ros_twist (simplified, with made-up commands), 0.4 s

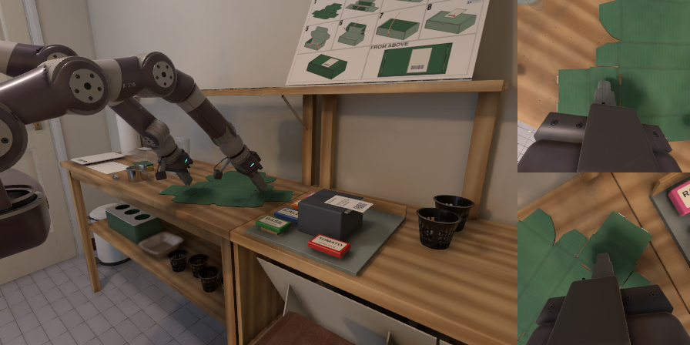R 710 -170 833, 53 -19 -82, -32 -95 1, 0. L 595 70 838, 55 17 -82, 29 -96 0, 0. Base. Camera 10 -759 1134, 73 63 -27, 64 -76 -3

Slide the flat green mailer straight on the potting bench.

right_twist: {linear: {x: 0.049, y: 0.009, z: -0.015}, angular: {x: 0.00, y: 0.00, z: 0.00}}
right_gripper: {position: 0.000}
left_twist: {linear: {x: 0.042, y: 0.008, z: -0.034}, angular: {x: -0.02, y: 0.00, z: 0.00}}
left_gripper: {position: 0.000}
cmd_vel: {linear: {x: 0.000, y: 0.000}, angular: {z: 0.000}}
